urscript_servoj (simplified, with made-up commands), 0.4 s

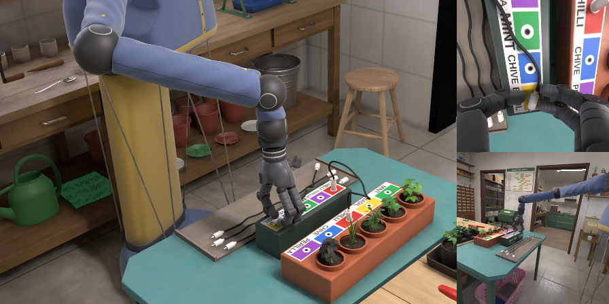R joints 82 60 -98 88 -71 -11 142, 790 -554 870, 11 -9 -99, 91 -40 13, 22, tips 0 -24 159, 15 21 160, -15 21 160. Torso joints 796. Base. Camera 1500 -1843 1878, -49 73 -47, 85 52 -7
servoj([1.4240, 1.0393, -1.7188, 1.5342, -1.2403, -0.1985, 2.4704])
rq_move(218)
set_thumb([0.000, -0.024, 0.159])
set_index([0.015, 0.021, 0.160])
set_middle([-0.015, 0.021, 0.160])
set_torso([0.796])
set_base([0.000, 0.000, 0.0000])

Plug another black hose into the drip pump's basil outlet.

servoj([1.4210, 1.0407, -1.7208, 1.5338, -1.2356, -0.2016, 2.4627])
rq_move(235)
set_thumb([0.000, -0.019, 0.159])
set_index([0.015, 0.016, 0.160])
set_middle([-0.015, 0.016, 0.160])
set_base([0.000, 0.000, -0.0004])
